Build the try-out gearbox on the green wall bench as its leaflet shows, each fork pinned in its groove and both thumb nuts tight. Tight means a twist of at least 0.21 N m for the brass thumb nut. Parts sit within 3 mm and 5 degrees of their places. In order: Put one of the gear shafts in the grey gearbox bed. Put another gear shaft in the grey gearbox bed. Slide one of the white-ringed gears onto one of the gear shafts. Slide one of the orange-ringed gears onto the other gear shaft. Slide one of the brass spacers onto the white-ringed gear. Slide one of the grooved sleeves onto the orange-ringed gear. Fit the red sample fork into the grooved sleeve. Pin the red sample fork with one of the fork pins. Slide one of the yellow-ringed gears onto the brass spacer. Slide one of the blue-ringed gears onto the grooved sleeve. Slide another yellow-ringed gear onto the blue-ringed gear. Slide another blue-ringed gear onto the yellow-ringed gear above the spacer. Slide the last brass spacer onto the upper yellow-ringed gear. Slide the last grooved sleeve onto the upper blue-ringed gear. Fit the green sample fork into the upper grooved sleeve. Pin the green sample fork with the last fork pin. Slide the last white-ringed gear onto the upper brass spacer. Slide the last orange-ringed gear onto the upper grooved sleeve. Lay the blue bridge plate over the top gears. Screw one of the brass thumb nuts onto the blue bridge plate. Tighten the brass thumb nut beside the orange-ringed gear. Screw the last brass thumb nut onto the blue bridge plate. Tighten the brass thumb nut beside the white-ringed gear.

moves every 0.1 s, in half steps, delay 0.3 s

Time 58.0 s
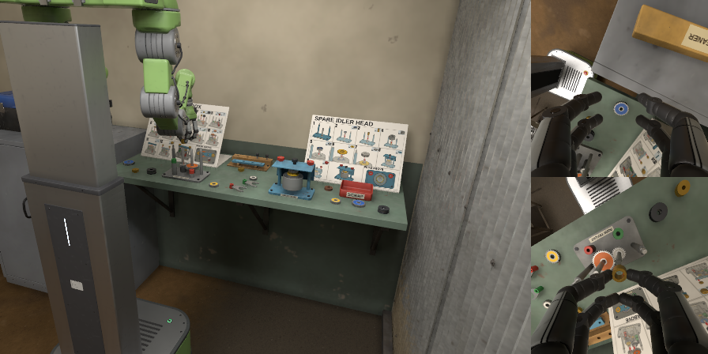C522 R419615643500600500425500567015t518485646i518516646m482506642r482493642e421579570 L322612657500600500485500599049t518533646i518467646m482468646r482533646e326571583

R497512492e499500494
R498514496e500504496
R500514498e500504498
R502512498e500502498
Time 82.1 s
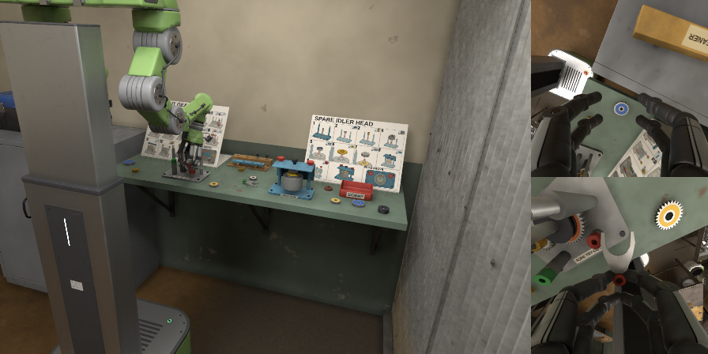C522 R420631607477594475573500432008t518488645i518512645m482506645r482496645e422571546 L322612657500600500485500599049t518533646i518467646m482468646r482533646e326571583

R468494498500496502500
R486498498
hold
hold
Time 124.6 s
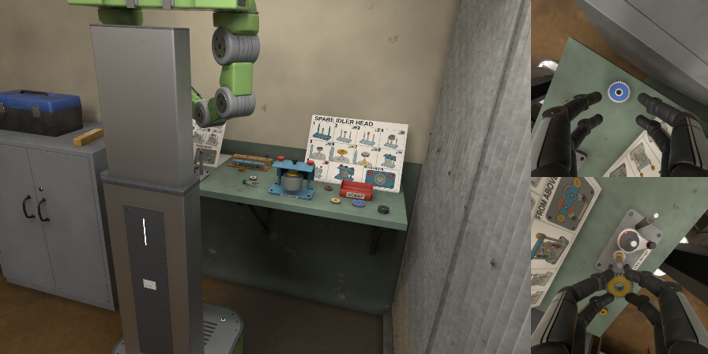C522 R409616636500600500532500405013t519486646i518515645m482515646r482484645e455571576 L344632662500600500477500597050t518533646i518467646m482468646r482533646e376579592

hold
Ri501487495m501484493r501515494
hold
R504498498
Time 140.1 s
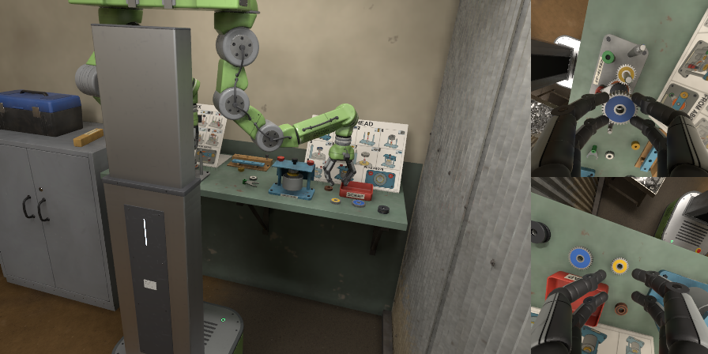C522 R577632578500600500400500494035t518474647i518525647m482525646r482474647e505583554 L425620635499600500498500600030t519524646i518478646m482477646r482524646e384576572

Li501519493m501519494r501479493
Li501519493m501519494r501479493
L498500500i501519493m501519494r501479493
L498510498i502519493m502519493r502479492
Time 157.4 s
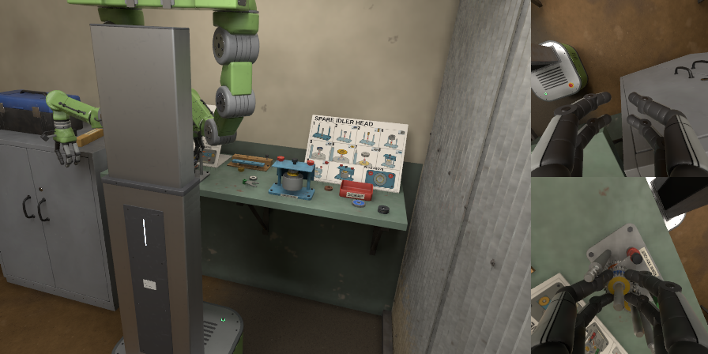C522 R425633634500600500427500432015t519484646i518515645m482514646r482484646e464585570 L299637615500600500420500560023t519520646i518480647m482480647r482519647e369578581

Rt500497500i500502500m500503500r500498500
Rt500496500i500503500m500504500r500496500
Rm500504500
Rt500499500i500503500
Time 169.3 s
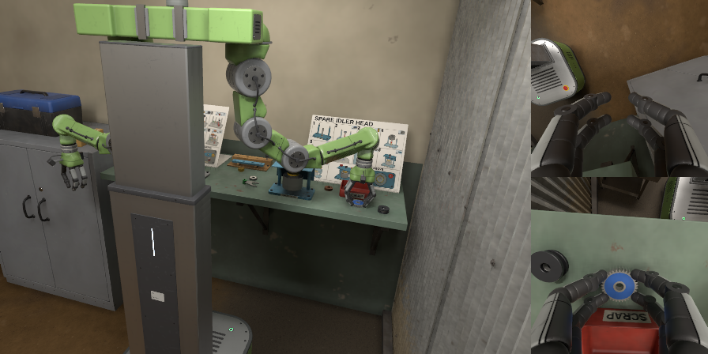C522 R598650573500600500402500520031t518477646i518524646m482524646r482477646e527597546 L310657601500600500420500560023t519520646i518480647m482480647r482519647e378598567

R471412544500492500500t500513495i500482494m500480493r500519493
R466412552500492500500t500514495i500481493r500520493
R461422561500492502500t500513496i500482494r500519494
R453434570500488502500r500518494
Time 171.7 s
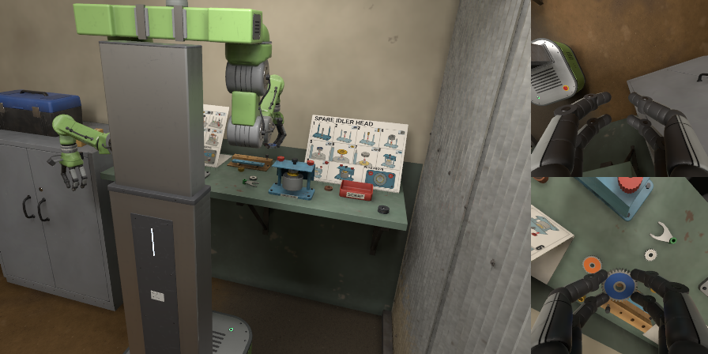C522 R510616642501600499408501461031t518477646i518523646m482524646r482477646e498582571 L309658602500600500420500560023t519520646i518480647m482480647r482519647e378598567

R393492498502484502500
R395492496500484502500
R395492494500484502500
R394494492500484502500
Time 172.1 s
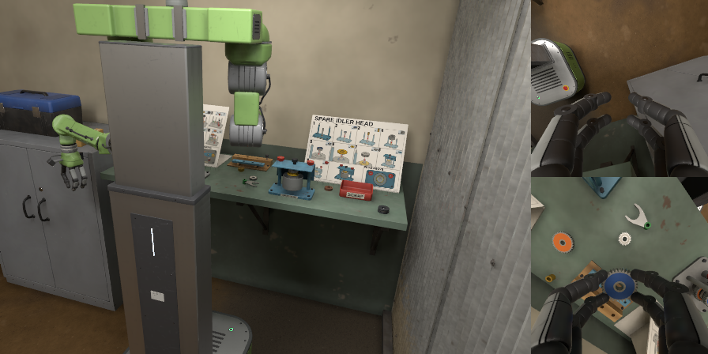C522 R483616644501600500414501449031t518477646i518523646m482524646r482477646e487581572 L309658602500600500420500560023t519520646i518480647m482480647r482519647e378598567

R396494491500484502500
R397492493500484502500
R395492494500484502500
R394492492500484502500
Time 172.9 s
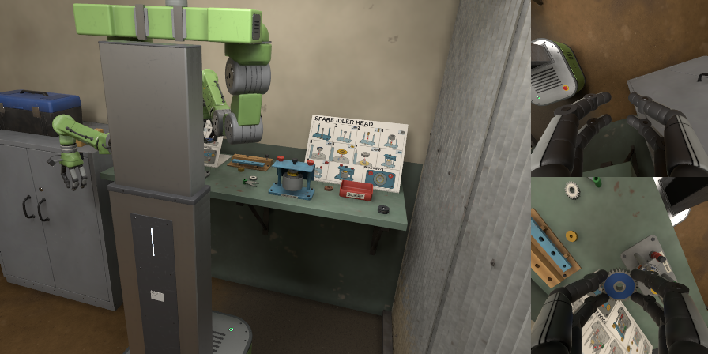C522 R439614643500600499428500431031t518477646i518523646m482524646r482477646e470579577 L309658602500600500420500560023t519520646i518480647m482480647r482519647e378598567

R413494494500486502500
R431500494502490502500
R461508496502494502500
R488512497
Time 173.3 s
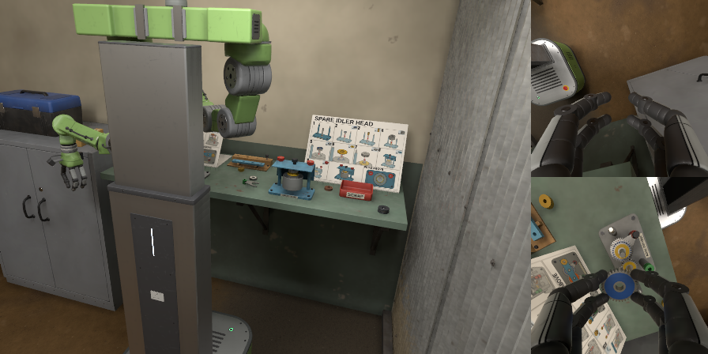C522 R416613642501600499438500422031t518477646i518523646m482524646r482477646e458576581 L309658602500600500420500560023t519520646i518480647m482480647r482519647e379598567

R502508498
R504502500
R504500500
R502500498
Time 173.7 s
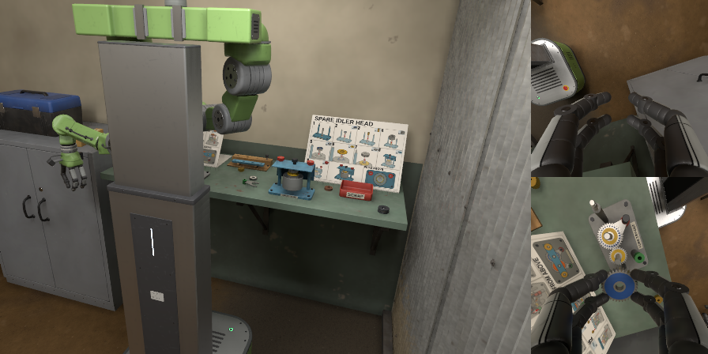C522 R408615641500600500440500420031t518477646i518523646m482524646r482477646e452577582 L309658602500600500420500560023t519520646i518480647m482480647r482519647e379598567

hold
hold
hold
hold
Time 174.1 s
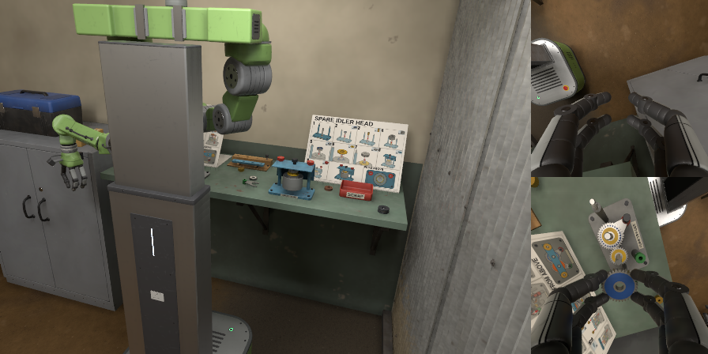C522 R408616641500600500440500420031t518477646i518523646m482524646r482477646e452577582 L309658602500600500420500560023t519520646i518480647m482480647r482519647e379598567

Ri501483494m501481493r501518493
R504496498i501483494m501481493r501518493
R506496497i501483494m501481493r501518493
hold
R502498496i501483494m501480493r501518494
Ri501482494m501480493r501519494
hold
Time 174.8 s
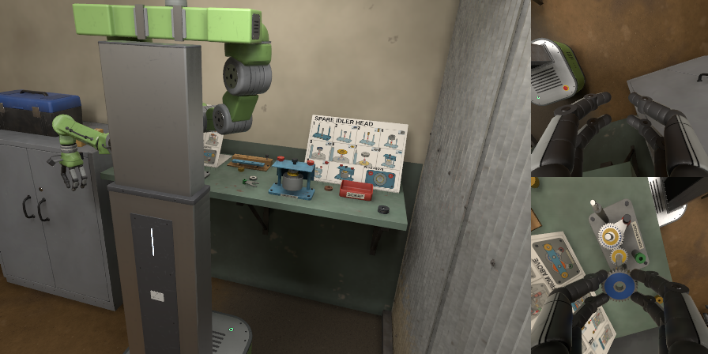C522 R409615641500600500440500420031t518477646i518523646m482524646r482477645e452577582 L309658602500600500420500560023t519520646i518480647m482480647r482519647e379598567

R506498495i501482494m501480493r501519493
R515498488i501483494m501480493r501519493
R520498484i501483494m501480493r501519493
R522498481i501483494m501480493r501519493
R520500484i501483494m501480493r501519493e513494489 Le498502500
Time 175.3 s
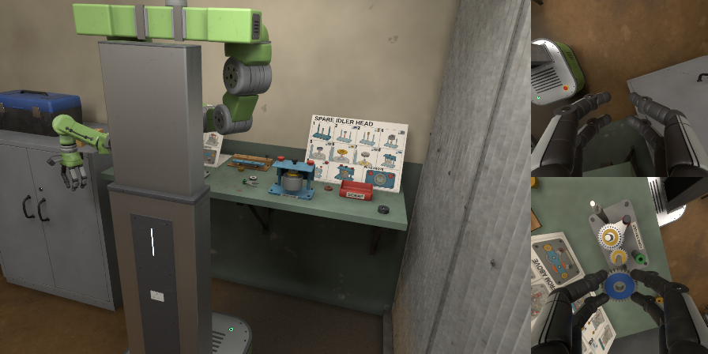C522 R409616641500600500440500420031t518477646i518523646m482524646r482477646e453577582 L309658602500600500420500560023t519520646i518480647m482480647r482519647e379598567

R515506488498500498500i501483494m501480493r501519493
R509512493i501483494m501480493r501519493
R504514496i501483494m501480493r501519493
R502512498i501483494m501480493r501519493
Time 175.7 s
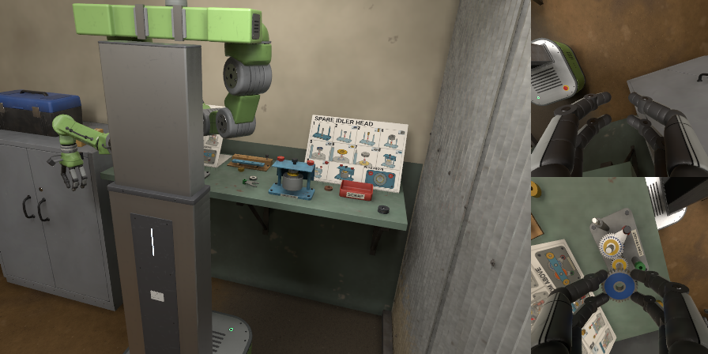C522 R414616638500600500440500420031t518477646i518523646m482524646r482477646e456579578 L310658602500600500420500560023t519520646i518480647m482480647r482519647e379599567

R502510498i501483494m501480492r501519493
R502510498i501483494m501480492r501519493
R502510496i501483494m501480493r501519493
R502508496i501483494m501480493r501519493
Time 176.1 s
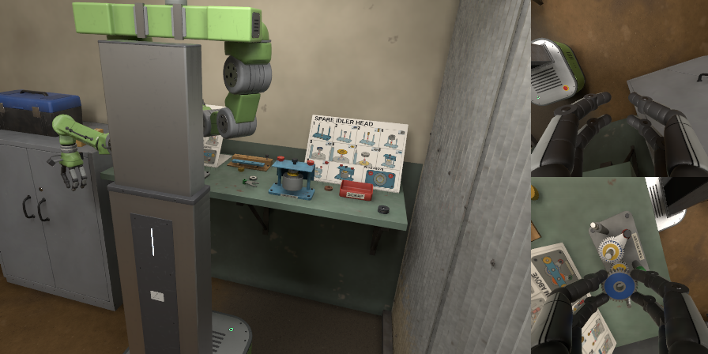C522 R415619637501600499440500420031t518477646i518523646m482524646r482477646e457580578 L309658602500600500420500560023t519520646i518480647m482480647r482519647e379599567

Ri501482494m501480493r501519493
Ri501482494m501480493r501519493
R502498498i501482494m501480493r501519493
Ri501482494m501480493r501519493
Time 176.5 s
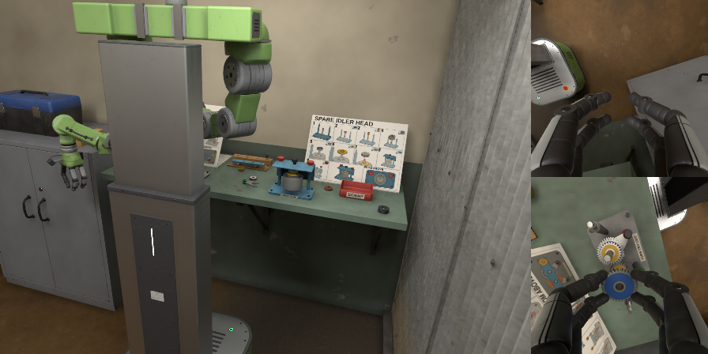C522 R415622637501600499440500420031t518477646i518523646m482524646r482477646e457582577 L309658602500600500420500560023t519520646i518480647m482480647r482519647e379599567

R502502498i501482494m501480493r501519493
R502512498i501482494m501480493r501519493
R502524498i501482494m501480493r501519493
R502534498i502482494m501480493r501519493
R502536498i502482494m501480493r501519493
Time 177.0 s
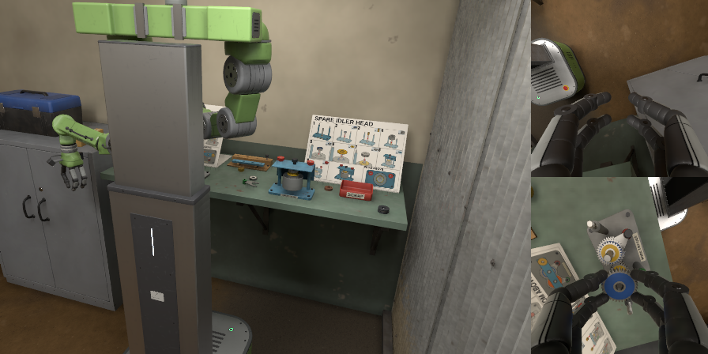C522 R415623637501600499440500420031t518477646i518523646m482524646r482477646e457583577 L309658602500600500420500560023t519520646i518480647m482480647r482519647e379599567

R502530498i502482494m502480493r502519493
R502520496i502482494m502480493r502519493
R502512496i502482494m502480493r502519493
R502508498t500506498i501491497m501490497r501510497
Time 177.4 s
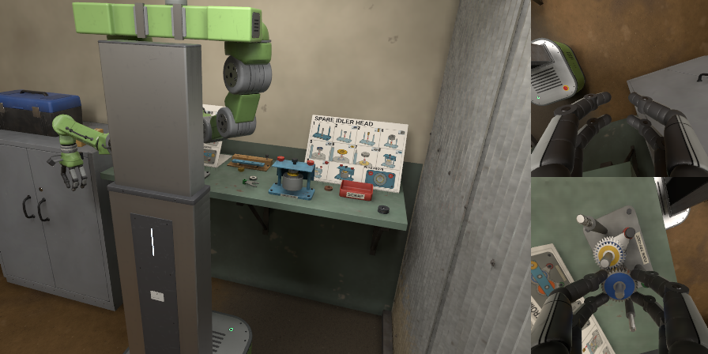C522 R415629637501600499440500420031t518477646i518523646m482524646r482477646e457586577 L309658602500600500420500560023t519520646i518480647m482480647r482519647e379599567

Rt500501500i500499500m500499500r500501500
Rt500499500i500501500m500501500r500499500
Rt500498500i500501500m500501500r500499500
Rt500498500i500502500m500502500r500498500
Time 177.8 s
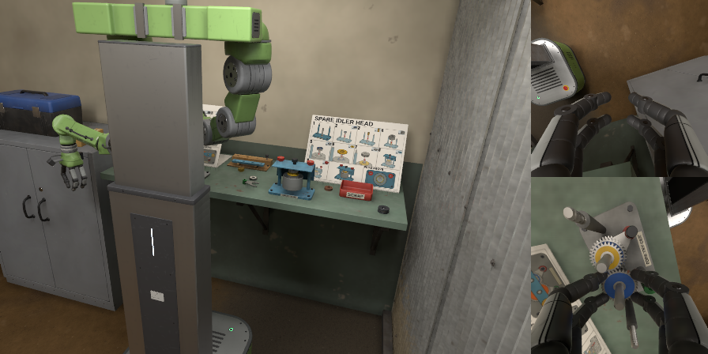C522 R414633637501600499440500420031t518476646i518524646m482524646r482476646e458587576 L309658602500600500420500560023t519520646i518480647m482480647r482519647e379599567

Rt500497500i500502500m500502500r500498500
Rt500496500i500504500m500503500r500496500
Ri500503500r500497500
Rt500497500i500502500m500501500r500499500
Rm500501500r500499500
Ri500501500m500501500
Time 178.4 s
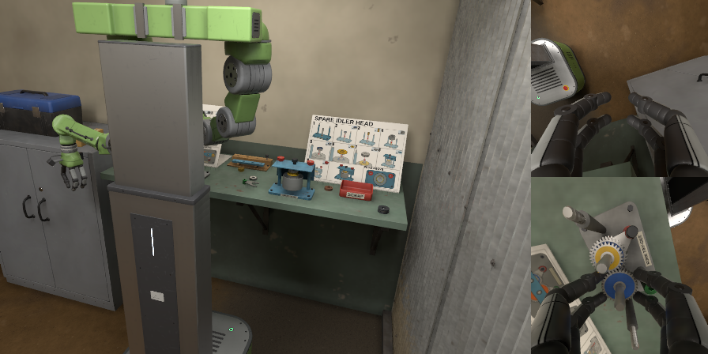C522 R415633637501600499440500420042t519471646i518529646m482528646r482472646e458587576 L309658602500600500420500560023t519520646i518480647m482480647r482519647e379599567

Rr500499500
Rm500501500
hold
Rr500499501
R502490496
R502476496
R502454498m500501501
R502432498
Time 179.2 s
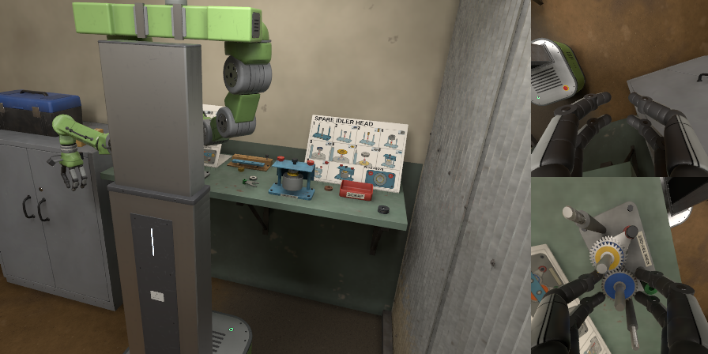C522 R415632637500600499440500420044t519470646i518530646m482530646r482470647e458587576 L309658602500600500420500560023t519520646i518480647m482480647r482519647e379599567

R514428502500502500500t500504501i500496501m500496501r500506500
R535442508502508500500m500495500
R558468518502516502500t500504500i500496500m500494499
R581496525500520502500m500498499
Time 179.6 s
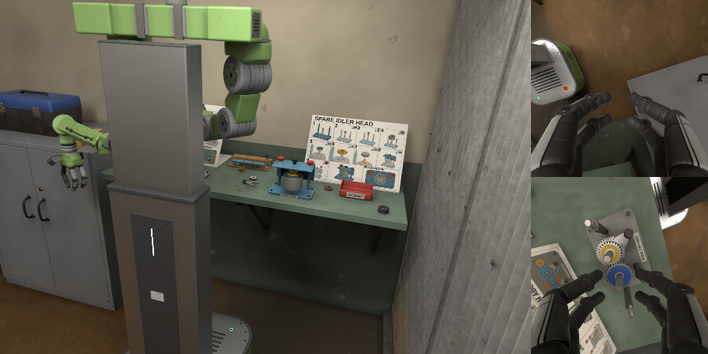C522 R415622637500600500440500420044t519470646i518530646m482531647r482470647e457583577 L309658602500600500420500560023t519520646i518480647m482480647r482519647e379599567

R596512530500524502500t500506498i500491498m500491498r500509498
R598516531502526502500t500502500i500498500m500498500r500502500
R596518531502526502500t500504499i500494499m500494499r500507498
R596518531502524502500t500510498i500486496m500487496r500514496
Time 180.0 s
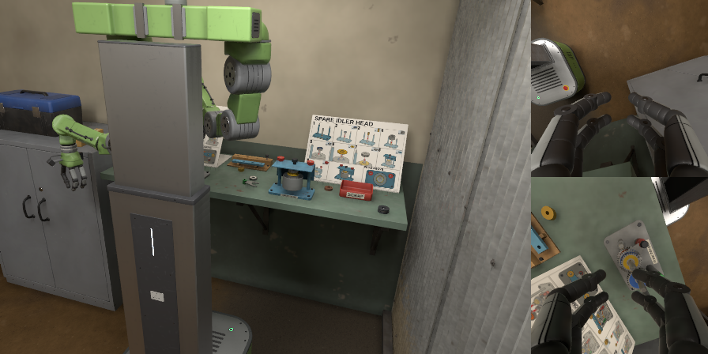C522 R429617642499600501431500428035t519474646i518526646m482525646r482475647e463581578 L309658602500600500420500560023t519520646i518480647m482480647r482519647e379599567

R598516531504524500500t500500501i500501501m500501501r500498501
R596516531504524500500
R596516532504524502500
R598516531504526502500m500504501
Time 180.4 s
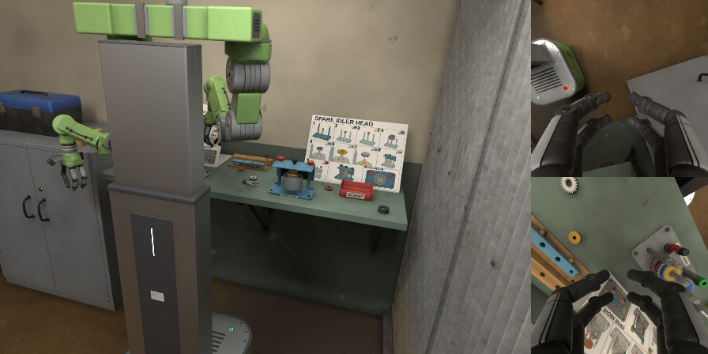C522 R453621651497600503417500444016t519483645i518514644m482515644r482487644e475586579 L309658602500600500420500560023t519520646i518480647m482480647r482519647e378599567

R596516530504526500500r500498500
R596516530504524500500
R596516530504524502500
R598514531504526502500
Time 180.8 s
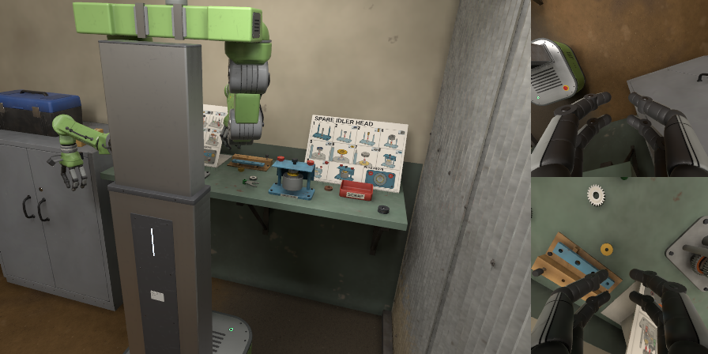C522 R471625657497600506409499459029t519477647i518522647m482522647r482478647e482588581 L309658602500600500420500560023t519520646i518480647m482480647r482519647e378599567

R596514531504526500500
R596516530506524499500
R596516530506524499500
R598516531504524500500
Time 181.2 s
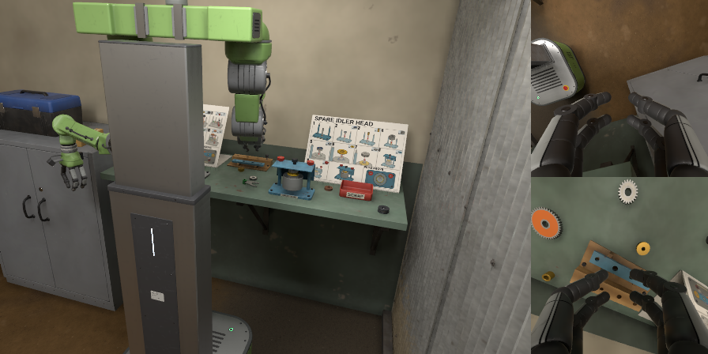C522 R493628664497600508403499477029t519477647i518522647m482522647r482477647e490589585 L309658602500600500420500560023t519520646i518480647m482480647r482519647e378599567

R596514531504526500500
R594516530506526499500
R583522525506522497500
R563532519504516498500
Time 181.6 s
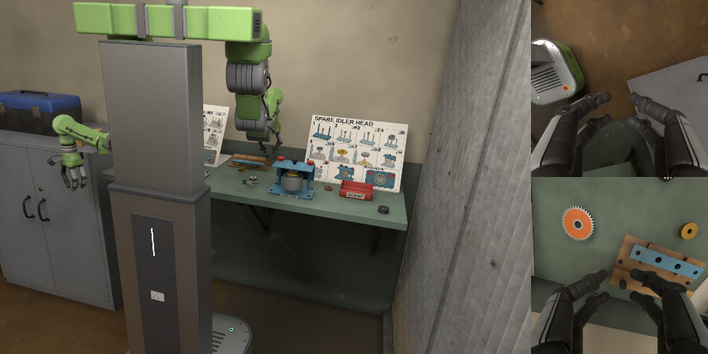C522 R516633673499599511400499498029t519477647i518522647m482523647r482477647e502585591 L309658602500600500420500560023t519520646i518480647m482480647r482519647e378599567

R538532512504510500500
R517524504
R504514498
R500506498
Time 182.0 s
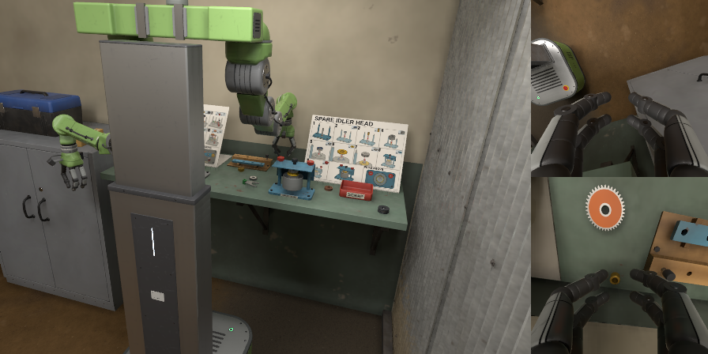C522 R531639677501599513401499511029t519477647i518522647m482523647r482477647e508581595 L310658602500600500420500560023t519520646i518480647m482480647r482519647e378599567

R498502498
hold
R500500498
hold
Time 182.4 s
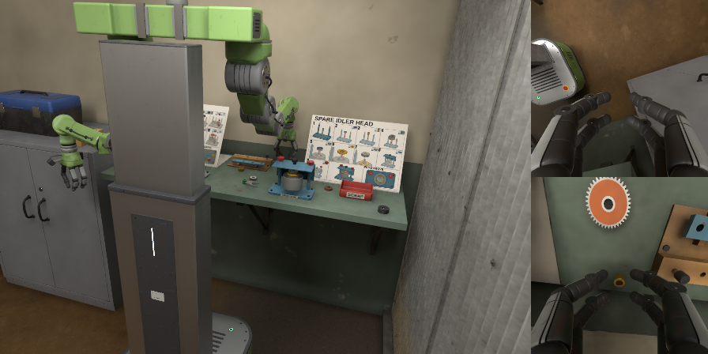C522 R531642678501599514401500511029t519477647i518522647m482523647r482477647e508582595 L309658601500600500420500560023t519520646i518480647m482480647r482519647e378599567

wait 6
R500510496
R500520496
R502528498
R502532498
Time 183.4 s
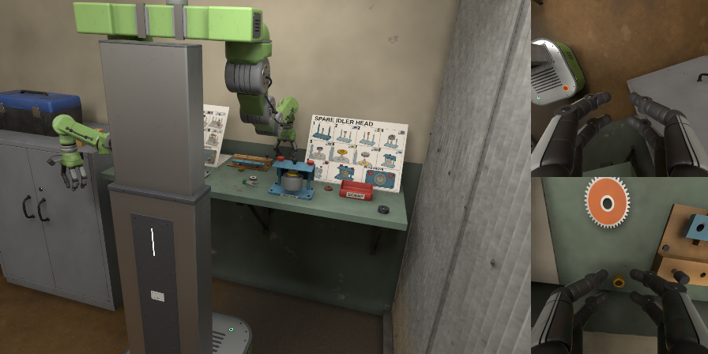C522 R531642678501599514401500511029t519477647i518522647m482523647r482477647e508582595 L309658602500600500420500560023t519520646i518480647m482480647r482519647e378599567

R502526498
R502516496t500504500i500496500m500497500r500503500
R500506496t500506500i500494500m500495500r500506500
R500502498m500495500
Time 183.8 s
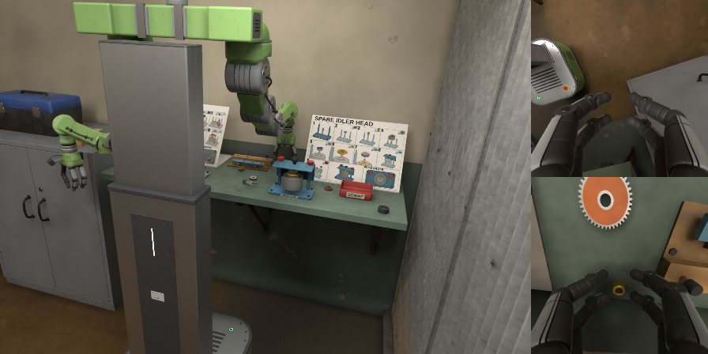C522 R531649678501599514401500511029t519477647i518522647m482523647r482477647e508582595 L309658602500600500420500560023t519520646i518480647m482480647r482519647e378599567

Rt500506500i500494500m500495500r500506500
Rt500502500i500498500m500498500r500502500
Rt500505498i500493497m500493497r500507497
Rt500508496i500488495m500487495r500513495
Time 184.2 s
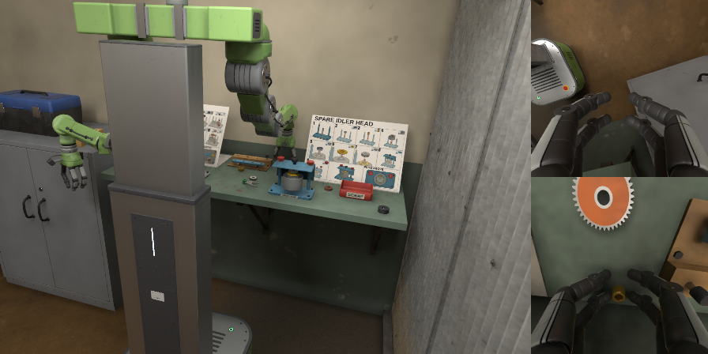C522 R531650678501599514401500511019t519483647i518518647m482518647r482482647e508582595 L309658601500600500420500560023t519520646i518480647m482480647r482519647e378599567

Rt500510495i500485493m500484493r500517493
hold
Rt500504499i500494498
Rt500503499m500485494
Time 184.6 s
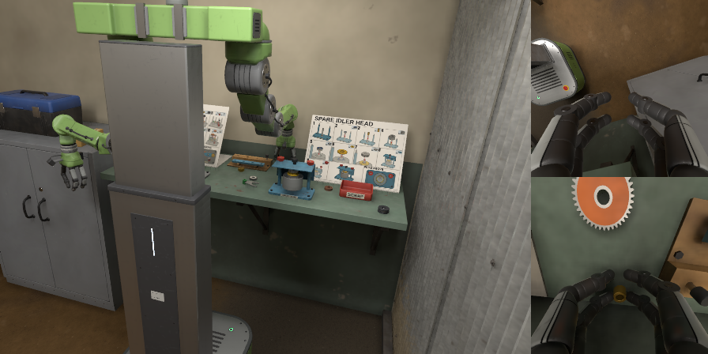C522 R531650678501599514401500511003t519490644i518509644m482516646r482484646e508583595 L309658602500600500420500560023t519520646i518480647m482480647r482519647e378599567

R502496498
R502486498r500515494
R500472496t500499500i500501500m500490497r500510496
R495448494t500495502i500507502m500497499r500504499
